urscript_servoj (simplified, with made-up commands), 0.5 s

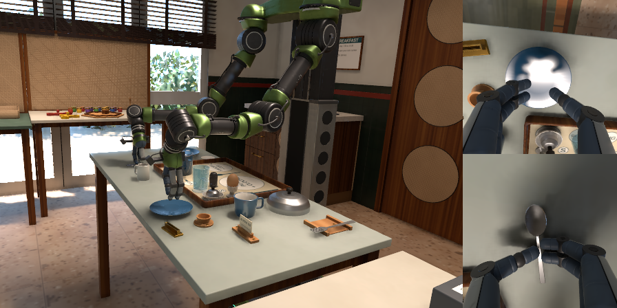R joints 19 26 64 39 -101 76, 594 -324 3, -1 0 -100, -2 -100 0, 1, tips 0 -9 129, 12 9 131, -12 9 131. L joints 10 35 60 40 -100 85, 663 256 64, 0 0 -100, 0 -100 0, 29, tips 0 24 146, 12 -22 147, -12 -23 147. Torso joints 666. Base. Camera 1058 1276 448, -50 -84 -23, -86 50 5
right: servoj([0.3296, 0.4523, 1.1126, 0.6758, -1.7680, 1.3259])
right: rq_move(253)
right: set_thumb([0.000, -0.009, 0.129])
right: set_index([0.012, 0.009, 0.131])
right: set_middle([-0.012, 0.009, 0.131])
left: servoj([0.1816, 0.6033, 1.0420, 0.7008, -1.7375, 1.4797])
left: rq_move(197)
left: set_thumb([0.000, 0.024, 0.146])
left: set_index([0.012, -0.022, 0.147])
left: set_middle([-0.012, -0.023, 0.147])
set_torso([0.666])
set_base([0.000, 0.000, 0.0000])

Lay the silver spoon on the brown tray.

right: servoj([0.3292, 0.4527, 1.1106, 0.6752, -1.7668, 1.3254])
right: rq_move(255)
right: set_thumb([0.000, -0.003, 0.126])
right: set_index([0.012, 0.004, 0.129])
right: set_middle([-0.012, 0.004, 0.129])
left: servoj([0.1848, 0.6123, 1.0024, 0.6940, -1.7203, 1.4582])
left: set_index([0.012, -0.022, 0.146])
set_base([0.000, 0.000, 0.0001])
